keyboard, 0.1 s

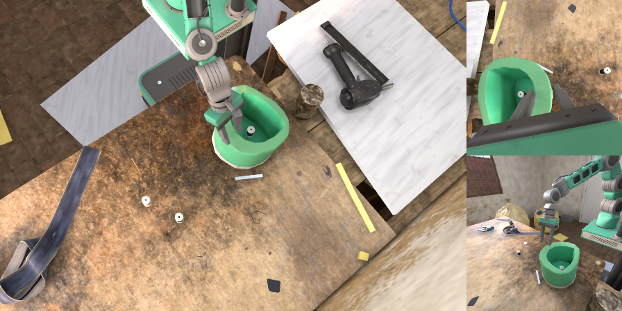R 87 1096 453, 26 94 -22, -65 0 -76, 48. Camera 1323, 8 94 33, 100 -8 0

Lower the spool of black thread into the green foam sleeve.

> a17 f4 s16 k1 e2
